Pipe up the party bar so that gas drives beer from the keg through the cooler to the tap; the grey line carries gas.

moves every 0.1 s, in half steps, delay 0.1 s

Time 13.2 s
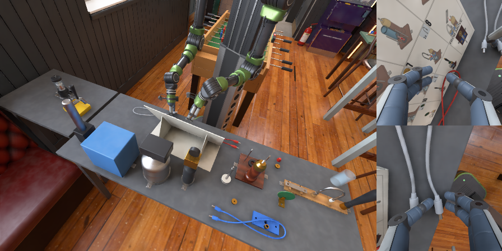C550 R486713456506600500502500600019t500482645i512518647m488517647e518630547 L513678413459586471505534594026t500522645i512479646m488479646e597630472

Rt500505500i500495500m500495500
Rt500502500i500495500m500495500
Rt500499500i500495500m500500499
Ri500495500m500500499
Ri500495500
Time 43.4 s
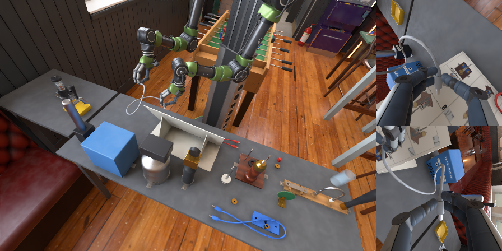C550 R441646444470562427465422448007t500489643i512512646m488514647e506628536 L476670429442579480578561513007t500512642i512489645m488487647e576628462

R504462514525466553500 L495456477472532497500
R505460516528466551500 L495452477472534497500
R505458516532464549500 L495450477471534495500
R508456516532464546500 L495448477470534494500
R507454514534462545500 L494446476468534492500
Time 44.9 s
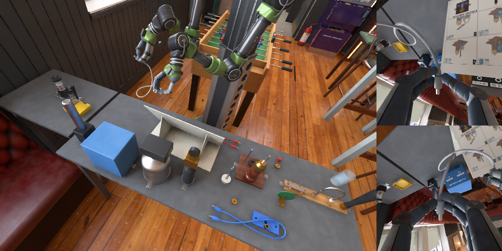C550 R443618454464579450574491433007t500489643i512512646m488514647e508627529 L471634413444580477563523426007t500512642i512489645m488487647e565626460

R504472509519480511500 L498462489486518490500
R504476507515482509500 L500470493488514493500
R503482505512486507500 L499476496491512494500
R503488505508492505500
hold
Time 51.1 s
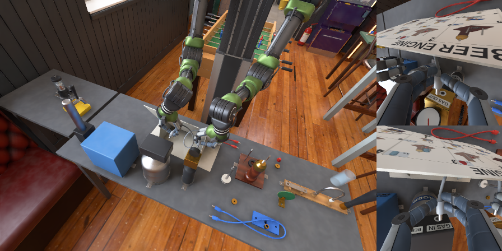C550 R491661371521598499595480477007t500489643i512512646m488514647e510610453 L525660358458587525580549465006t500511641i512489646m488486647e587607419

R504520507505500497500 L502520506508502497500
R503512505 L501510504
L502504503
hold
hold
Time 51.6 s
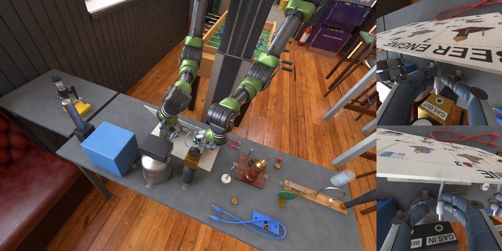C550 R492664371522598502595479477007t500489643i512512646m488514647e509610452 L525663359459587528580549466006t500511641i512489646m488486647e586606418

hold
R500498500503502501500 L502502499
R499498496507502500500 L501504497498502501500
R496500491508504502500 L500508493
R497500488508504502500 L499508491
R496500486507504500500 L498506487
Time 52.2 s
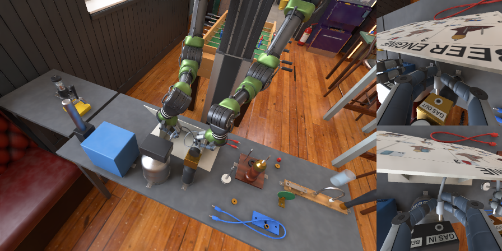C550 R491664370522598505595480474007t500489643i512512646m488514647e509607448 L525664358459587528580549465006t500511641i512489646m488486647e586605417

R496500486506502501500 L497504488500502500500
R494498487503502501500 L496502486
R495498489 L495500489
R495498489 L496498491
R496498491 L496498491
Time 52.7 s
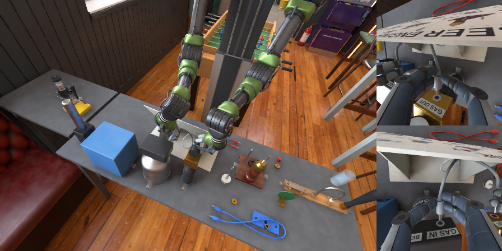C550 R490664367521597508594482472007t500489643i512512646m488514647e508604443 L524665354459587529580549464006t500511641i512489646m488486647e584602414

R497498492 L498498489
R496498491 L499498491
R497498492 L497498492
R498498494 L497498495
R499498496
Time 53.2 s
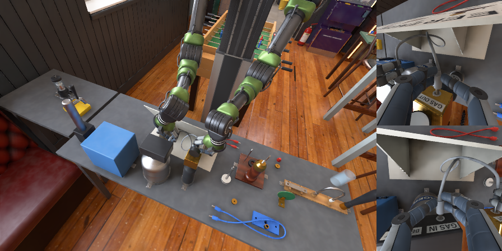C550 R489664365521597508594481472007t500489643i512512646m488514647e507602441 L523665352459587529579549464006t500510641i512489646m488486647e583600412

L501498497
Lt500476487i500523488m500527486
hold
hold
R499496496 L501498497
R497496492 L498498494
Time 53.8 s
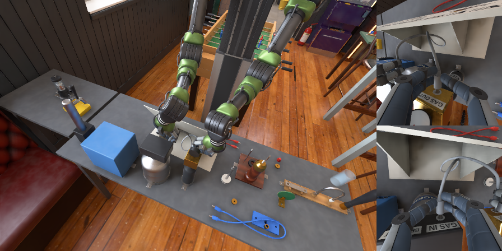C550 R489665364521597508594482472007t500489643i512512646m488514647e507601440 L523665352460587529580549464006t500510641i512488646m488486647e582600412

R495496489 L496498491
R495498484 L496498486
R495498484 L495498484t500477488i500522489
R494498483 L495498484
R491496479 L494498483
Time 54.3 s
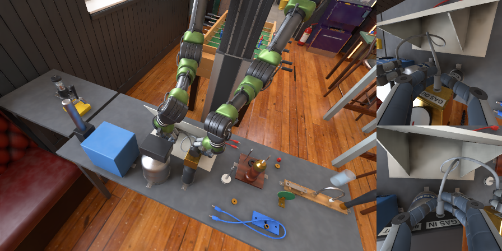C550 R489665363522597509594482472007t500489643i512512646m488514647e507599438 L522665350460587529580549464006t500510641i512488646m488486647e581597409

R492496477 L493498478
R492498477 L493498478t500478488m500526487
Li500522489
hold
hold
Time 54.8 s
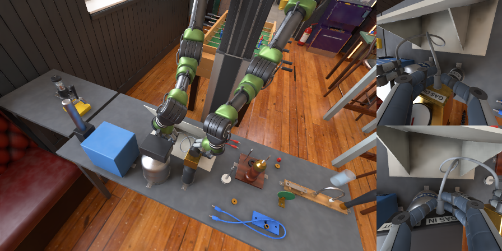C550 R488664362522597509594481472007t500489643i512512646m488514647e506596435 L521665349460587529580549464006t500510641i512488646m488486647e580595407

hold
R498498494 L498498494
R501498502 L501498502
R502498506 L503498505
R504498509 L505498508
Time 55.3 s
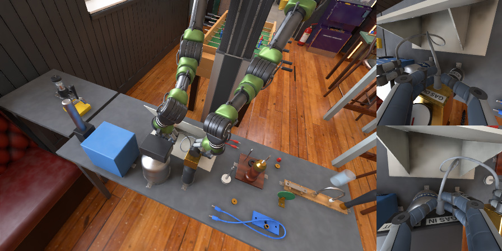C550 R488664362522597508594481472007t500489643i512512646m488514647e506598437 L522665349460587529580549464006t500510641i512488646m488486647e581596408

R504498509 L505498508
hold
hold
hold
Rt500514494i500488495m500483493 Lt500481491i500519491m500523489
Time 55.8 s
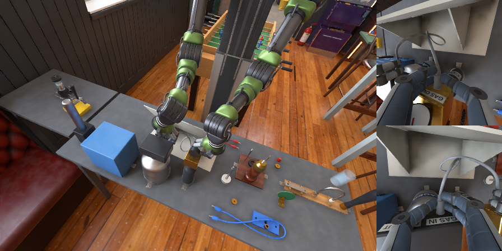C550 R488664362521597507594481472007t500489643i512512646m488514647e507600439 L522665349459587528579549464006t500510641i512488646m488485647e582598410

Rt500505498i500496498m500493496 Lt500493498i500508496m500512494
Rt500494501i500506500m500503498 Lt500507503i500496500m500499498
Rt500490502i500509501m500507499 L504498509500500500500t500512504i500491501m500494499
Rt500489503i500510501m500507500 Lt500513504i500490501m500494499
Rt500493502i500506501 Lt500508502i500493500m500494499
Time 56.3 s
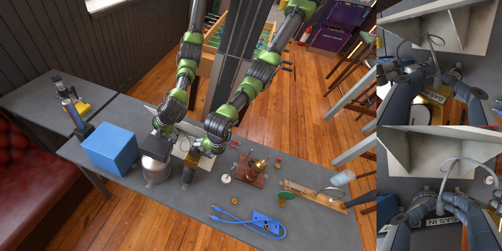C550 R488664363521597508594481472019t500482644i512518646m488518646e507600439 L522665350459587528580549464018t500518644i512483646m488482646e582599411

Ri500502500m500502500 Lt500502501i500497500m500498500
Rt500500499
R499486503t500501500 L508486497497500499500t500499500i500501500
R497460507497498502500 L521464496494500499500
R497438514486494507500 L535444499483502499500
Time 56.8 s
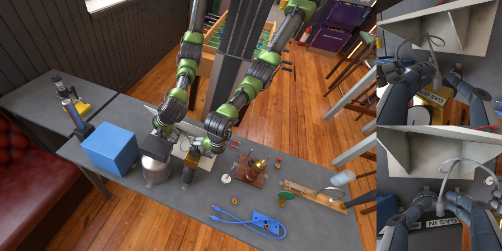C550 R488663363521597508594481472026t500478645i512521646m488521646e507601440 L523664350460587528580548464027t500522646i512479647m488479646e583600411

R500426522469488515500 L545432504468506499500
R506428532457480521500 L551432509454508499500
R513434539448476527500 L550438515444510498500
R517434544447472532500 L553442518437514495500
R517426548446468535500 L555444519435516492500
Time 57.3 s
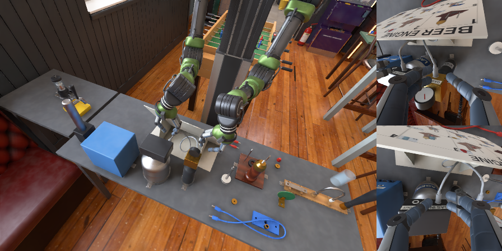C550 R489649367509598483599489488026t500478646i512521646m488521646e512615461 L532651350461592503578535448026t500522646i512479646m488479646e593613427

R517412551452466536500 L559444517439518490500
R516402554461466535500 L559446517443520489500
R515398552470468531500 L557452518451520487500
R513404546480470528500 L553460518458518487500
R512412540486474523500 L544468517465516487500
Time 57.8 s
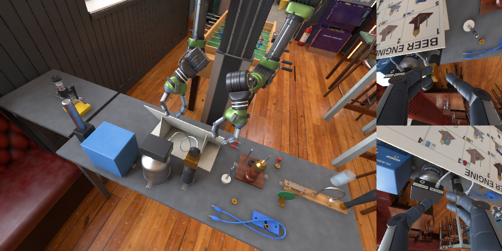C550 R492629377493589454598514512026t500478646i512521646m488521646e516622483 L545639353466589469570502429026t500522646i512479646m488479646e605621445

R509422535491478520500 L538476514471514488500
R506432532494482516500 L532482513476512489500
R506442527494484513500 L527484511480510491500
R505452523495486510500 L522486512484508494500
R505462518498490508500 L518488510487506494500
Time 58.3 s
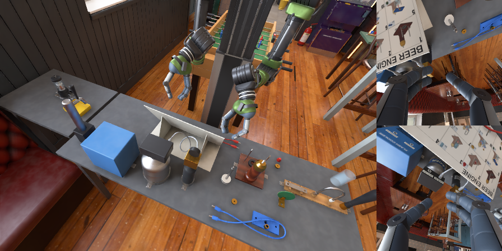C550 R493614384489584447593528526026t500478646i512521646m488521646e517623488 L552634355469584455563482424026t500522646i512479646m488479646e612623453

R504474514499494506500 L513494508492504495500
R503486508499496503500 L507496503
hold
R499498503
hold
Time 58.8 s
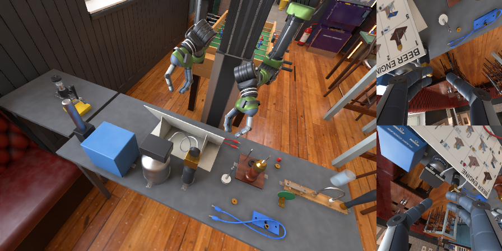C550 R494609386489583446590531529026t500478646i512521646m488521646e517623488 L554633355470583452560477423026t500522646i512479646m488479646e614623455

hold
B501502499
B503509495
B506520490
B509531486
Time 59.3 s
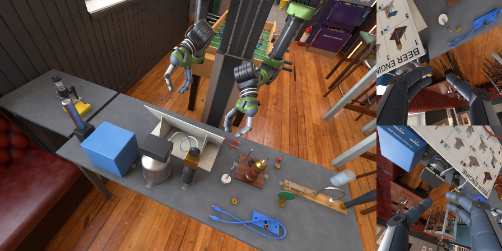C550 R493609386489583446591531528026t500478646i512521646m488521646e520623486 L554633355470583452559477423026t500522646i512479646m488479646e616623452

L511502495 B513540482
B515547477
B518553474
B519558472
B520561470
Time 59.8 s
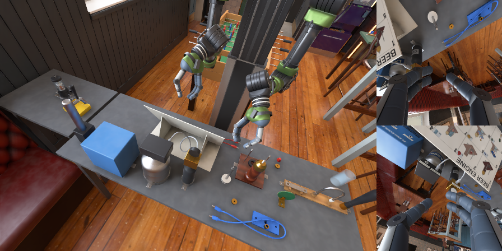C550 R505609375484583447593531521026t500478646i512521646m488521646e540623473 L563633340466583455553477418026t500522646i512479646m488479646e633623431

B520562469
B521561470
B520559471
B518555473
B516549476
